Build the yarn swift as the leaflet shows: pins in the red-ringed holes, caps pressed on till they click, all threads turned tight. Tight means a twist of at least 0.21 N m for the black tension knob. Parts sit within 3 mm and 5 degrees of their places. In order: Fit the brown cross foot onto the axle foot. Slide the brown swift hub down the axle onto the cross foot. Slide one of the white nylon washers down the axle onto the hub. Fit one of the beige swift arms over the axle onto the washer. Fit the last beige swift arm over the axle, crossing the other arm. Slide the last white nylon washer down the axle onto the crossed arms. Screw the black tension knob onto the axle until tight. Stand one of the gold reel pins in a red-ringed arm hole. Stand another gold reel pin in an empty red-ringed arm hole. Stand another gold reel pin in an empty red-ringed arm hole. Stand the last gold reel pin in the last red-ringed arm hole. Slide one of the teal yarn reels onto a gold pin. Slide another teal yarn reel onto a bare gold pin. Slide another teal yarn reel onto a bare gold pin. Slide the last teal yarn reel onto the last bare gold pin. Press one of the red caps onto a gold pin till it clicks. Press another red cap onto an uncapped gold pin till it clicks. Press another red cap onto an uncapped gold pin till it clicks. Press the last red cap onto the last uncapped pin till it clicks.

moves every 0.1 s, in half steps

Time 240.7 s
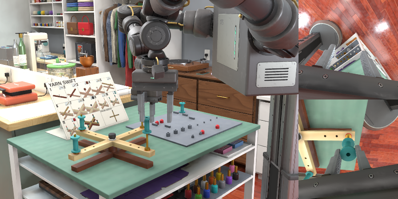C514 R496604579500600500590500456032e480509631 L503570471500600500401500517060e523481417

hold
R500512500
R500526500
R500544500
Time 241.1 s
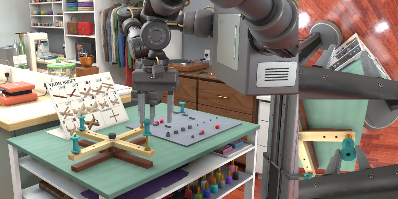C514 R496608579500600500590500456032e479511631 L503570471500600500401500517060e523481417

R500556500
R500558500
R500550500
R500536500
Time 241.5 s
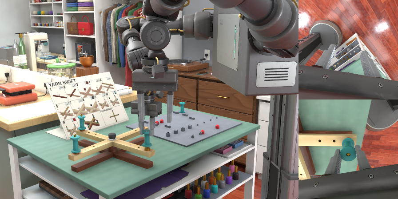C514 R496619579501600500590499456032e479521630 L503570471500600500401500517060e523481417

R501524501
hold
R500504500
hold
hold
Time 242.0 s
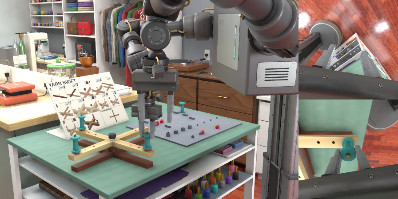C514 R496621579500600500590500456032e480523630 L503570471500600500401500517060e523481417

R500500500500500500519
hold
hold
hold
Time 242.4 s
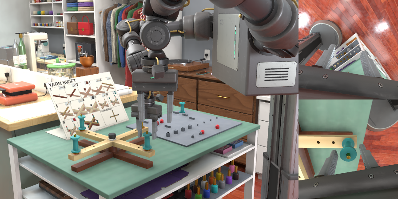C514 R496621579500600500590500456051e480523630 L503570471500600500401500517060e523481417

R500494500e499488496
R500482500
R501472504
R504468510
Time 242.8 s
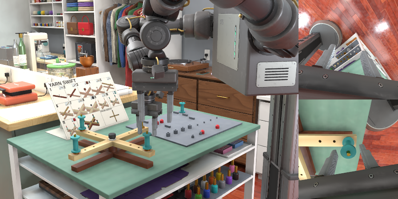C514 R496617579500600500590500456051e479520630 L503570471500600500401500517060e523481417

R509474531
R517482562
R524492589500502500500
R527498603
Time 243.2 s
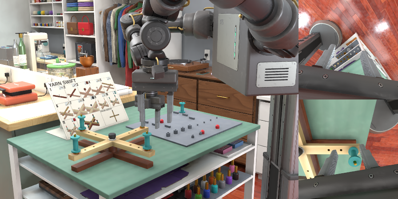C514 R500614592500600500590500455051e483517641 L503570471500600500401500517060e523481417

R530502612
R532504613e565500621
R532506610500502500500e578500620
R532508610e592500617
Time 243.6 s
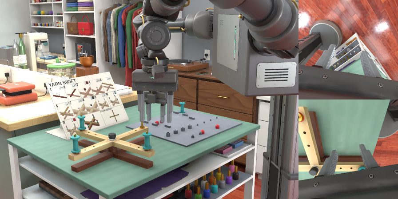C514 R506615615500600500589500455051e496518666 L503570471500600500401500517060e523481417

R532508610e606502614
R532508610
R530510612500502500500
R530512612
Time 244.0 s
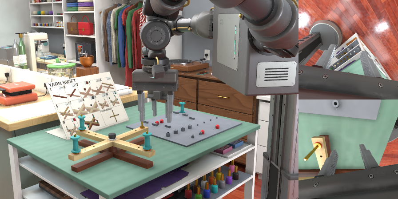C514 R512617637500600499589500454051e520518688 L503570471500600500401500517060e523481417

R532510610
R532508610503502500500
R530508612
R530508612
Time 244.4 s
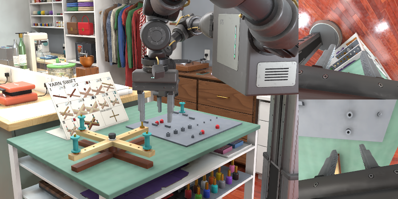C514 R518618657500600500588500453051e549520701 L503570471500600500401500517060e523481417

R530510612500502500500
R532510610
R532510610
R530510612
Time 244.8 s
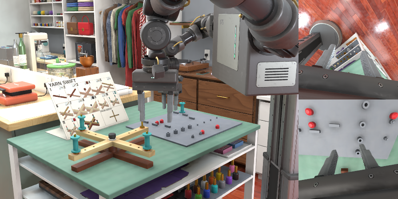C514 R525621682500600499588499452051e571520703 L503570471500600500401500517060e523481417

R530510612501502501500
R530510612e551500497
R530510612e537502497
R530510609e525500497
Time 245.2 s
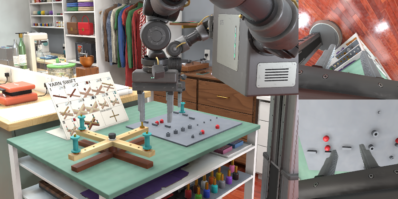C514 R531623705500600499587500452051e582520703 L503570471500600500401500517060e523481417

R530510612503502500500e508500500
R530512612e496498501
R529512610e489504500
R530512612500502500500e472504503
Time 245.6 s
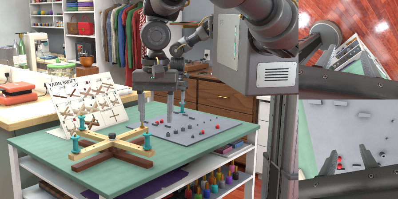C514 R538625727500600500587500451051e582520703 L503570471500600500401500517060e523481417

R530512612
R532514610
R529516607503502500500
R526516605
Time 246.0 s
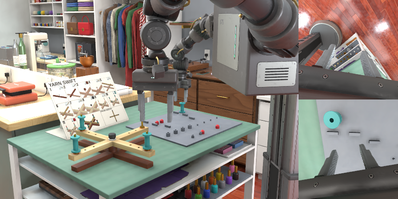C514 R544628750500600499586500449051e570521703 L503570471500600500401500517060e523481417

R520512588503502500500
R514508562
R513510541
R509510528
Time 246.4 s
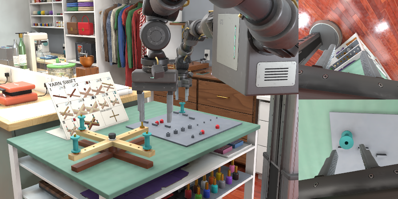C514 R546629762500600500586500449051e557526702 L503570471500600500401500517060e523481417

R504512518
R506512511
R509512506
hold
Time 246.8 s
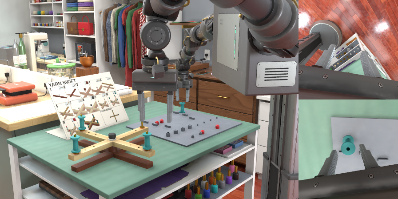C514 R548632765500600500586500449051e557533701 L503570471500600500401500517060e523481417

R503504500
hold
hold
hold
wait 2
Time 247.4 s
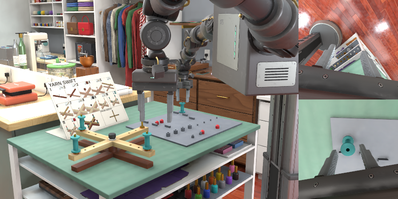C514 R548632765500600500586500449051e558534701 L503570471500600500401500517060e523481417

R494510500499498499500
R493522499
R497530497
R500526500
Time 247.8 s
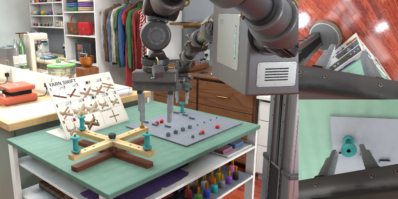C514 R547636764501600500586499450051e558541699 L503570471500600500401500517060e523481417

R503516500
hold
hold
hold
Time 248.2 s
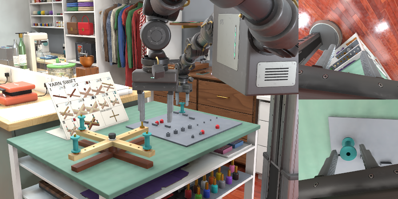C514 R547638764500600500586499450051e559545698 L503570471500600500401500517060e523481417

hold
R500500500500500500460
R500500500500500500460
R500500500500500500460
R500498500500500500460
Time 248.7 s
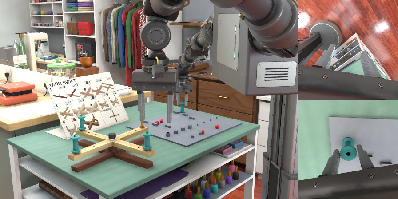C514 R547638764500600500586499450034e559545698 L503570471500600500401500517060e523481417

R500500500500500500465
hold
hold
Re496488501
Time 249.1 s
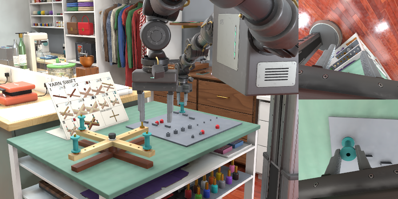C514 R547638764500600500586499450032e559545698 L503570471500600500401500517060e523481417

hold
hold
R501492499
R500480500
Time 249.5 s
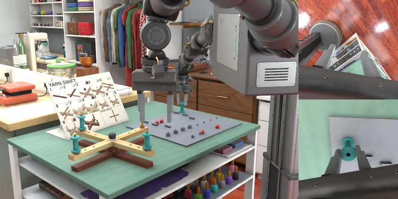C514 R547637764501600500586499450032e558543699 L503570471500600500401500517060e523481417

R497460497
R496444493
R494432483
R484430459499502501500e534412514
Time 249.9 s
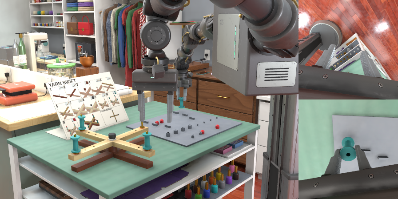C514 R546629764500600501586501450032e557529701 L503570471500600500401500517060e523481417

R474426427e554402514 Le501498501
R464430394e569404510
R447426380496498496500
R435428381
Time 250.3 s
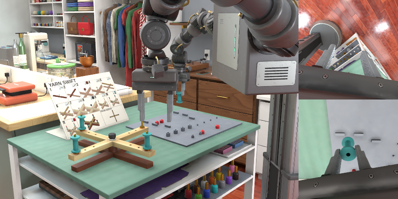C514 R540617749500600500585500448032e569511703 L503570471500600500401500517060e523480417

R440454390
R440468396
R442474397499502501500
R446478398
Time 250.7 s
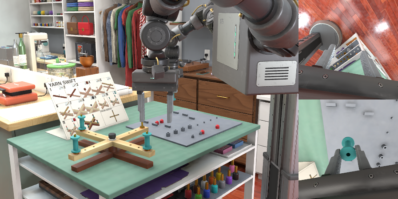C514 R529609727501600500586500448032e574505703 L503570471500600500401500517060e523480417

R447478397499504501500
R444478394
R444482394
R444486394
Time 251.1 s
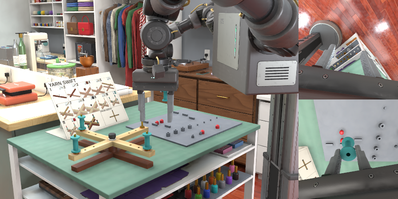C514 R518605706500600500585500447032e572506703 L503570471500600500401500517060e523480417

R446492393499502499500
R447494394
R447496394500502500500
R447494391500502500500
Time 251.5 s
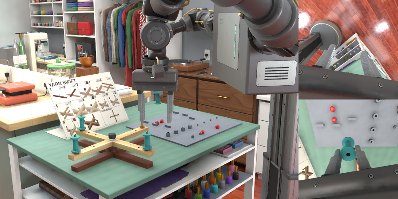C514 R508603685500600500584500446032e561513703 L503570471500600500401500517060e523480417

R450492397
R460490421500502500500
R473492445
R481492459e462502490 Le501500501
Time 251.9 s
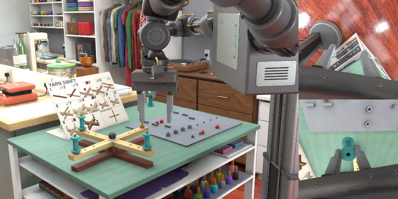C514 R499602668500600500583500445032e548520700 L503570471500600500401500517060e523480417

R483490463e463490492
R480486460e462486490
R474486446499502499500e446488483
R463488424e424484472
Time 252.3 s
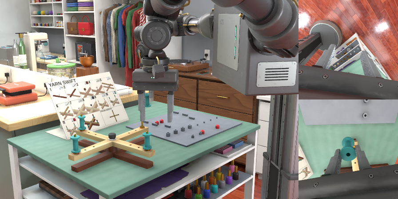C514 R495600660500600500583500444032e539519698 L503570471500600500401500517060e523480417

R459490420e416480465
R464494431e429480463
R476500451e450486473
R486504466e465488479
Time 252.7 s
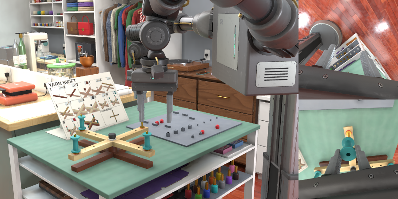C514 R488599646501600500583499444032e524515691 L503570471500600500401500517060e523480417

R493506482e480492489
R496506493e490490493
Re497494497
hold
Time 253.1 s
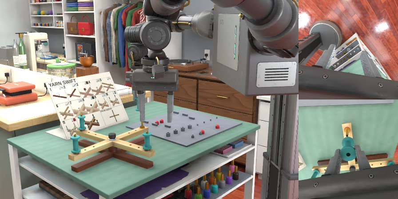C514 R487600644500600499583499444032e522513689 L503570471500600500401500517060e523480417

hold
hold
R507500507499500501500
R514504514497500503500
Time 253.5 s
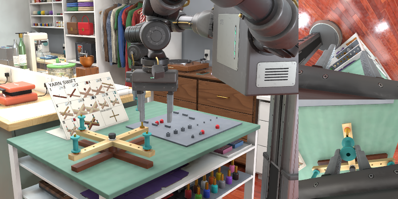C514 R487600644500600499583499444032e522513690 L503570471500600500401500517060e523480417

R517508520496500504500
R516510518496500504500e534498520
R510512513
R504514504
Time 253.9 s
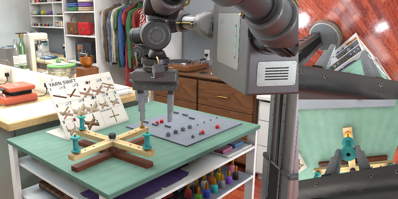C514 R490602647498600497583500444032e528513693 L503570471500600500401500517060e523480417

R500514500
R499510499
hold
hold
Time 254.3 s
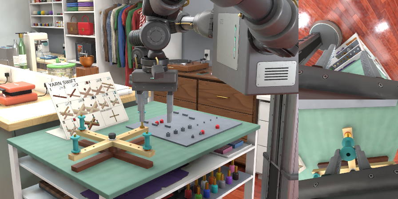C514 R490604647498600497583500444032e528514693 L503570471500600500401500517060e523480417

hold
R500512500
R500526500
R500544500
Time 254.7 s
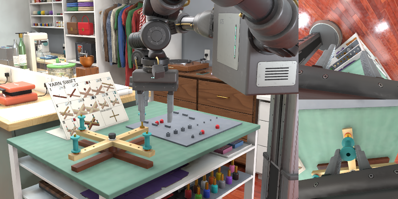C514 R490606647498600497583500444032e528515693 L503570471500600500401500517060e523480417

R500556500
R500556500
R501550499
R501536499
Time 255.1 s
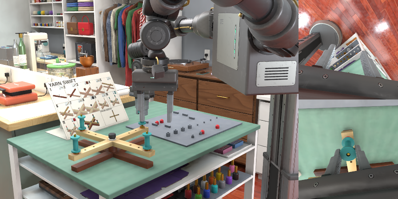C514 R490617647498600497583500444032e525520691 L503570471500600500401500517060e523480417

R503524500
R500510500
R500504500
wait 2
R500500500500500500519
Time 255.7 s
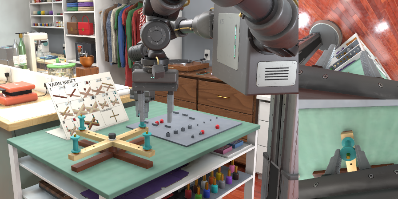C514 R490620647498600497583500444032e525521691 L503570471500600500401500517060e523480417

hold
hold
hold
hold
hold
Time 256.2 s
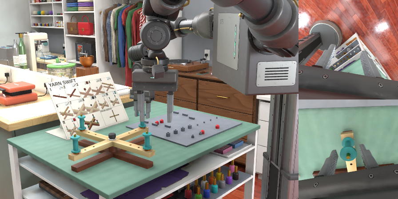C514 R490620647498600497583500444051e525521691 L503570471500600500401500517060e523480417

R500494500
R500480500
R507462501
R520448506
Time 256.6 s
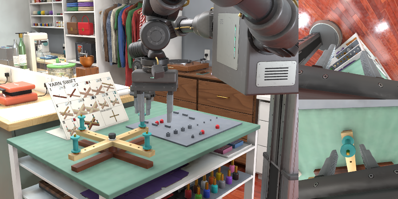C514 R491615648498600497583500444051e526520692 L503570471500600500401500517060e523480417

R544454513
R575478521501502499500
R598508527501502499485
R606530529
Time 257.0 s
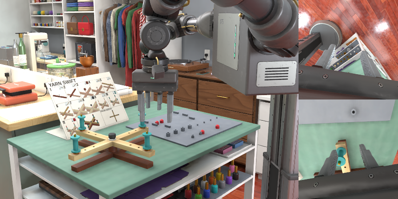C514 R506612652498600497582500443051e538519697 L503570471500600500401500517060e523480417

R608542531501500499500
R606544529
R606546529501500499500
R606546529e592498515
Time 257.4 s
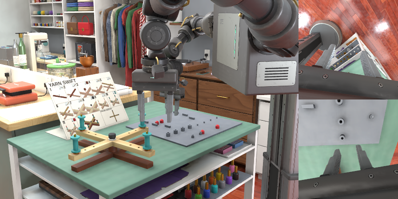C514 R525621657498600498582500443036e556520702 L503570471500600500401500517060e523480417

R606546529501500499500e586494512
R606548529e575486507
R605550531501502499500e551476503
R601550529e528476503
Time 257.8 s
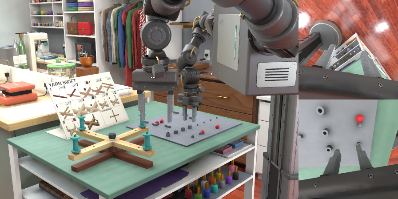C514 R549632664500600499582500443036e570518703 L503570471500600500401500517060e523480417

R588546525e507484501
R569538521500500500500e490496499
R547530515e482506501
R531526508500500500500e480510500
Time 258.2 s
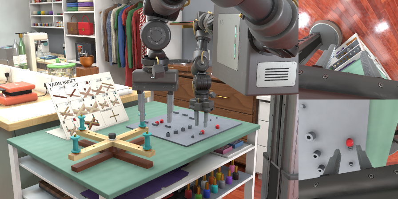C514 R562640668500600500582500443036e569516703 L503570471500600500401500517060e523480417

R516518504e483512500
R507510501
R501506499
hold
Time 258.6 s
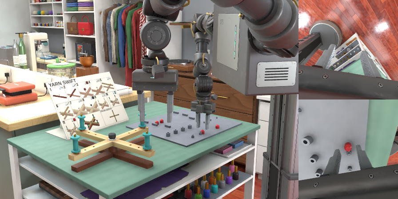C514 R564642668500600500582500443036e567518703 L503570471500600500401500517060e523480417

hold
hold
R500506500
R499512501
R499522501
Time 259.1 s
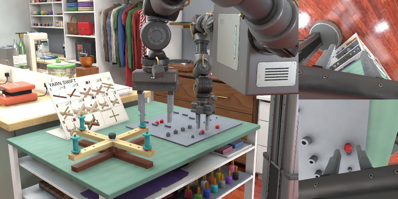C514 R564643668500600500582500443036e566519703 L503570471500600500401500517060e523480417

R499528501
R500526500
R500518500
hold
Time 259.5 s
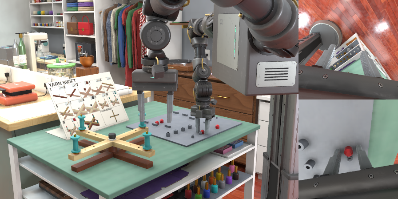C514 R563648668500600500582500443036e562523703 L503570471500600500401500517060e523480417

hold
hold
R500500500500500500463
hold
hold
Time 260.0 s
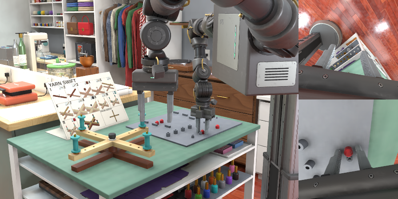C514 R563648668500600500582500443027e562523703 L503570471500600500401500517060e523480417

hold
hold
hold
R501494499
R500480500
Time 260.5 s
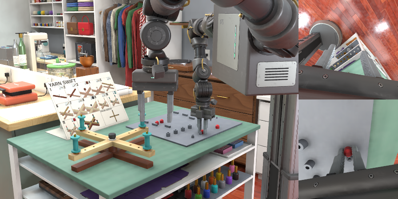C514 R563648668500600500582500443019e562523703 L503570471500600500401500517060e523480417

R497456500
R493428499e545436505 Le501500499
R476410493
R453408487
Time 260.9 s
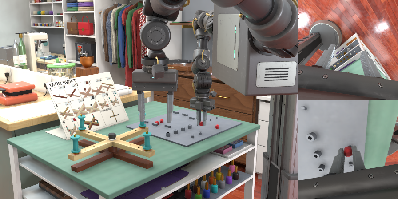C514 R561635667500600500582500443019e570512703 L503570471500600500401500517060e523480417

R426416483
R408428482
R398444481501502499500
R391456479
